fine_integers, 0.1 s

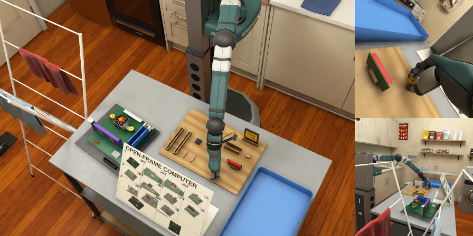R 359 -689 25, 0 0 -100, 38 -92 0, 17, tips 15 30 124, 24 60 125, 6 64 125. Base. Camera 738 -1335 1547, -37 43 -82, 83 54 -9
35899,-68902,2474,-30783,-6129,51,1720,1528,2997,12399,2381,6042,12543,605,6392,12461,0,0,0

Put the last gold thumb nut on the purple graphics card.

35899,-68902,2526,-30779,-6145,28,220,1607,3999,12151,2278,5501,12370,604,5899,12375,-2,0,6
